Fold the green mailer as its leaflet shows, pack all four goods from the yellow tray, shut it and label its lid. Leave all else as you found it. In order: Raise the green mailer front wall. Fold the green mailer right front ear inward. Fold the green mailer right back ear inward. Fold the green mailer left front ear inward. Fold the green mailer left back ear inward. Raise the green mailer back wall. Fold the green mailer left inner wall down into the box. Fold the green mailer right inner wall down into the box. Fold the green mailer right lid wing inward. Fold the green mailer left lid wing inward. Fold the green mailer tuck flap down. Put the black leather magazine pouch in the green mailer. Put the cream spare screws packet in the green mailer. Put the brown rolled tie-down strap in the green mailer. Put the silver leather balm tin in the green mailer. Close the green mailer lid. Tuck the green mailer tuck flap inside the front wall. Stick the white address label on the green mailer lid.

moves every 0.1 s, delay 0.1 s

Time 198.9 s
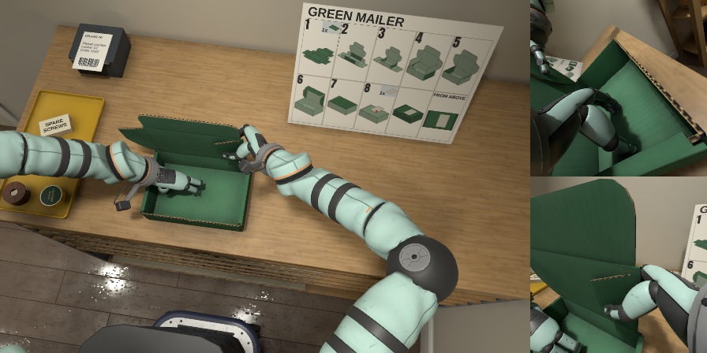C569 R484701343426567504505500600003t513523604i517538603m505539601e556638269 L453732327500600501400500494058t509496604i518426605m503426605e391632304

hold
Rt502530486
Rt501517495i498487493m500494496
Rt500502500i500502500m501501498
Rt500501500i500503500m501503499
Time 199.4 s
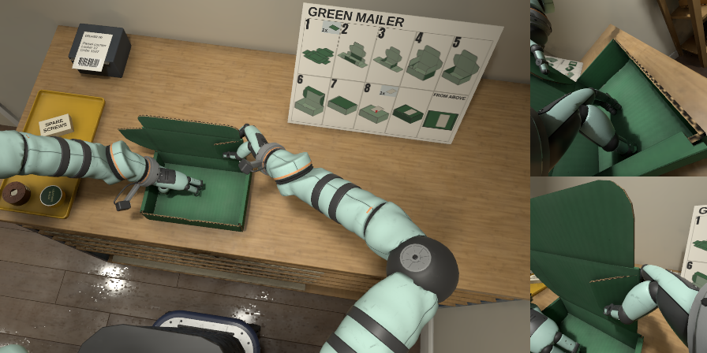C569 R484701344426567504505499600004t513520604i517537604m504537603e556638269 L453732327500600501400500494058t509496604i518426605m503426605e391632304

Rt501500500i500503500m501503499
Rt500499499i500502499m501503499
Rt500498499i500502499m500503499
Rt500493500i500515500m501515501
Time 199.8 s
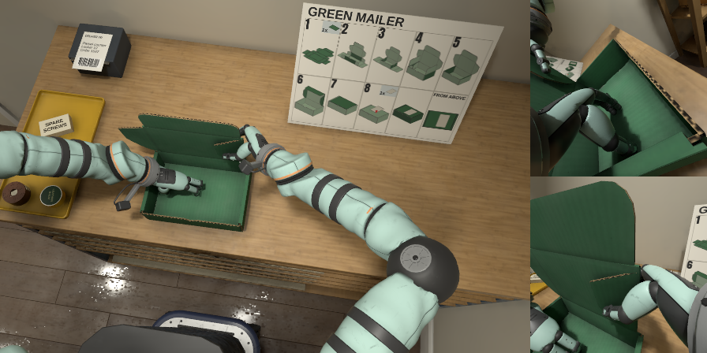C569 R484701343426567504505500600011t513518604i518541604m506541603e556638269 L453732327500600501400500494058t509496604i518426605m503426605e391632304

Rt500487500i501526500m500521501
Rt500481500i500533499m499527502
Rt500477498i500524500m498523501
Rt500481497i500511501m498514501
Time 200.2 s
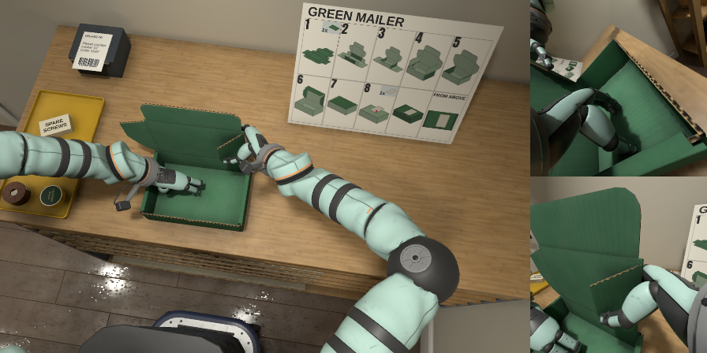C569 R484701343426567504504500600061t513498604i518574604m505570605e556637269 L453732327500600501400500494058t509496604i518426605m503426605e391632304

Rt501488497
Rt501495499i500499501
Rt502500500
Rt500504501
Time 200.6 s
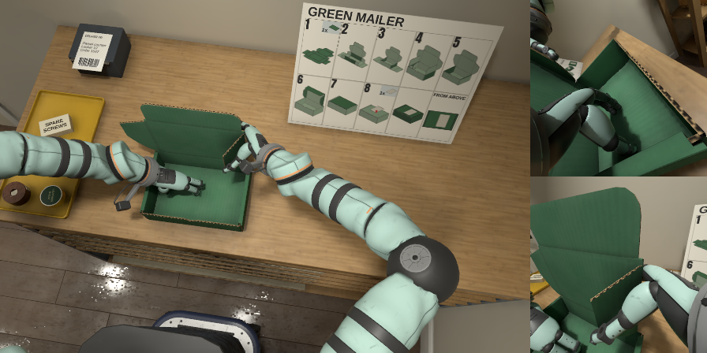C569 R484701343426567504504500600077t513486601i518576605m504575605e556637269 L453732327500600501400500494058t509496604i518426605m503426605e391632304

Rt500506502
R505499500500495500500t499507502
R516498499500486500500t499507502
R529496493500484499500t499507502
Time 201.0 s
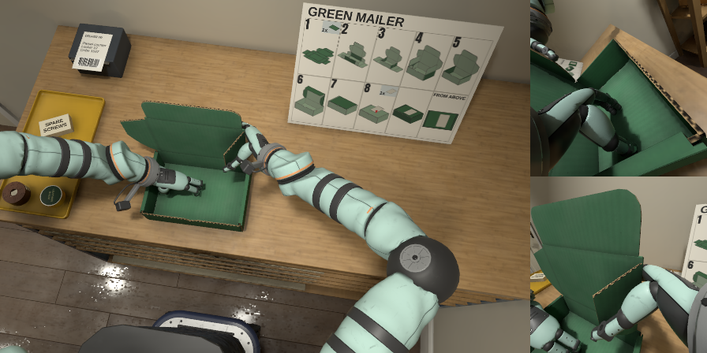C569 R487701343425567496494500600070t513493603i518576605m504576605e555635269 L453732327500600501400500494058t509496604i518426605m503426605e391632304

R540494485500491497500t500506501
R543491476500497494500
R538487467501498491500t500503500
R522487460502496487500t500503500 L497502498
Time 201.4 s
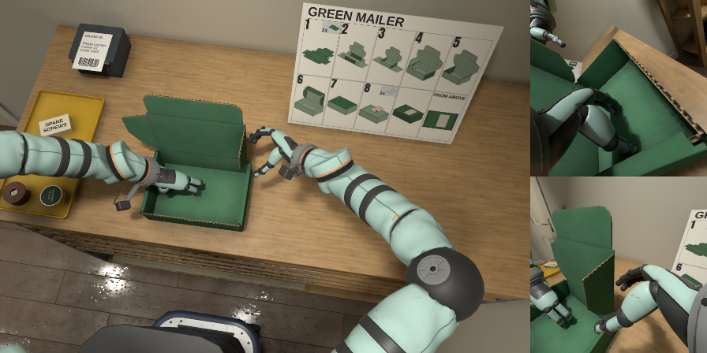C569 R503698334431571491487499599065t513498605i518576605m504576605e563626258 L454732327500600501400500494058t509496604i518426605m503426605e391632304

R499490454503492482500t500504500 L497487498
R481493452505489478500 L497467498
R470496452506487476500 L498450498t501501500i500499500
R462501465507484476500 L492448498498496499500
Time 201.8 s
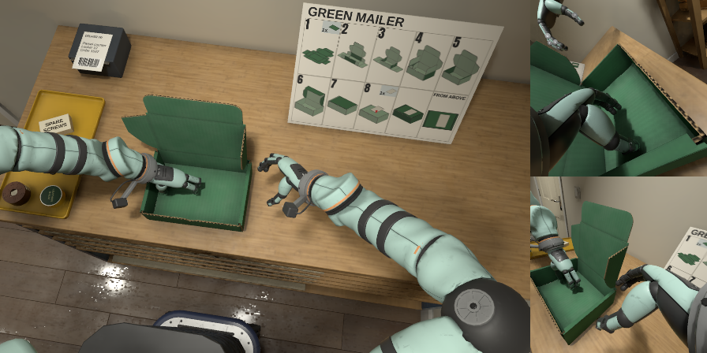C569 R500695312458590490472498596061t513502605i518576605m504576605e559608251 L453720327501600501400501494059t512496605i518425605m503424605e390621301

R508498510499504506500 L499512498500500500500
hold
hold
hold
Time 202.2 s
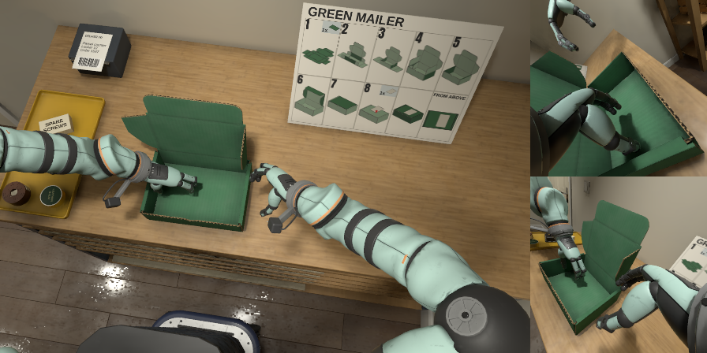C569 R503695315453588490475498597061t513503605i518576605m504576605e561611251 L453723328501600500400501494060t512497605i518424605m503424605e390624302

L497499497
R492497495501498498500 L495496497
R481501492503493492500 L492487498499497499500
R470505489505488485500 L489479500497495498500
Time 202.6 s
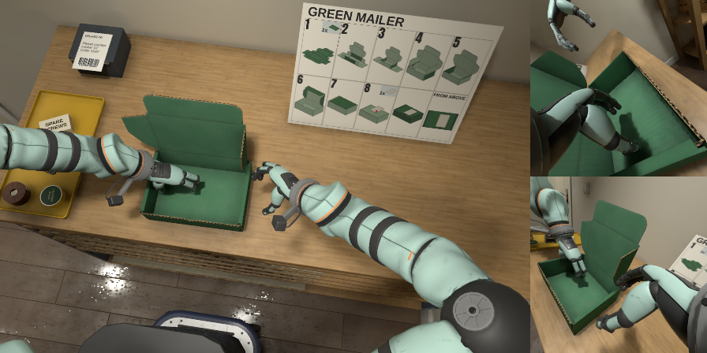C569 R501695314456589490472497596061t513503605i518576605m504576605e558609252 L452722327501600500400501493060t512497605i518424605m503424605e388622301

R461507487507485480500 L486473501496494498500
R455508488509483479500 L483469500495492498500
R454511497509483481500 L479472500493490497500
R457516508508484485500 L476477500492488496500
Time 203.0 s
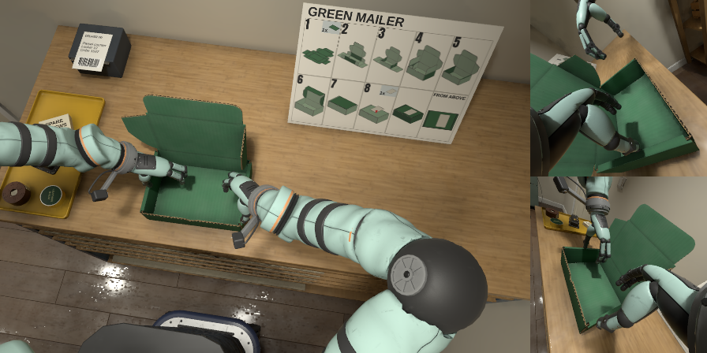C569 R482700311490599495447499585060t513503605i518576605m504576605e534599265 L445709327506600493402504480060t512497605i518424605m503424605e381612296

R463520517506487491500 L470485501490484495500
R470524521503490496500 L466491502487480494500e466500491
R478530518502493499500 L465493501486479494500e462505490
R486536513502496500500 L464494501487479494500e463506488
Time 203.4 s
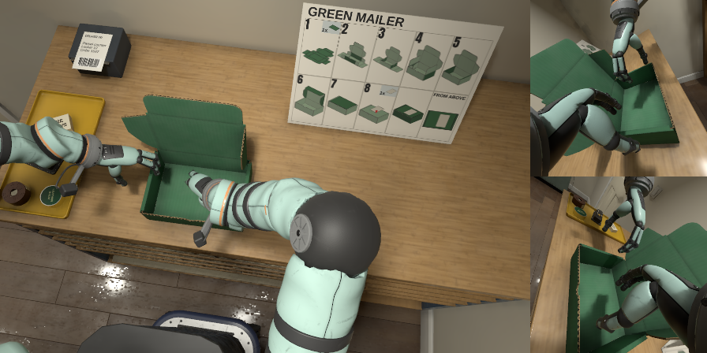C569 R468712319500600500434500575060t513503605i518576605m504576605e519608277 L430704328519596478413506452060t512497605i518424605m503424605e366611292

R493541508 L464493501488479494500e465506486
R498542503 L466493500488480494500e468506485
R500537501500500501500 L470494499489483495500e474505486
R502529500 L477495499491487496500e482503489
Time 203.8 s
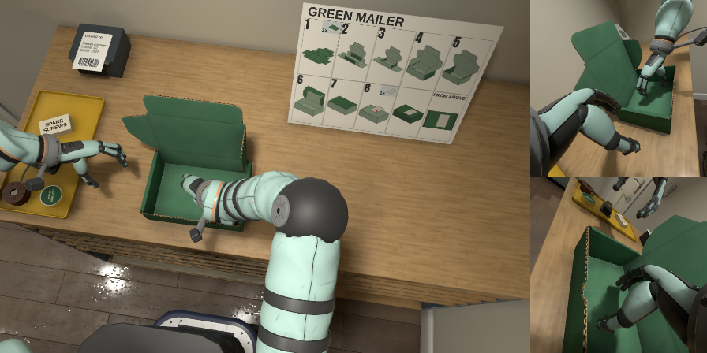C569 R466728322500600500432500574060t513503605i518576605m504576605e518625284 L417701328534589470430503429060t512497605i518424605m503424605e351613284

R502515499 L489497500496493498500
Rt500502500 L498499500499498500500
Ri500499500m500500501
R503507499500500501500
